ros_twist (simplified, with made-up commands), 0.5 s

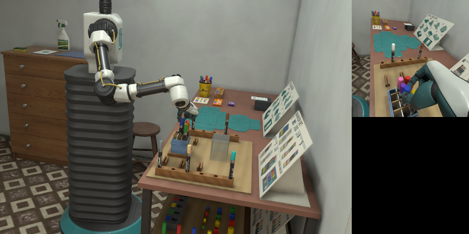R 429 -316 188, -23 41 -88, 74 66 12, 5, tips 18 32 125, 16 59 126, 7 45 63, -10 43 56, -22 42 51. Base. Camera 411 -1879 731, -1 95 -32, 100 3 7

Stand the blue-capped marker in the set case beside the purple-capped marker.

twist: {linear: {x: -0.001, y: -0.001, z: -0.042}, angular: {x: 0.00, y: 0.00, z: 0.00}}
gripper: {position: 0.000}
thumb: {thumb_x: 0.000, thumb_y: 0.000, thumb_z: 0.000}
index: {index_x: 0.000, index_y: 0.000, index_z: 0.000}
middle: {middle_x: 0.000, middle_y: 0.000, middle_z: 0.000}
ring: {ring_x: 0.000, ring_y: 0.000, ring_z: 0.000}
little: {little_x: 0.000, little_y: 0.000, little_z: 0.000}
cmd_vel: {linear: {x: 0.000, y: 0.000}, angular: {z: 0.000}}
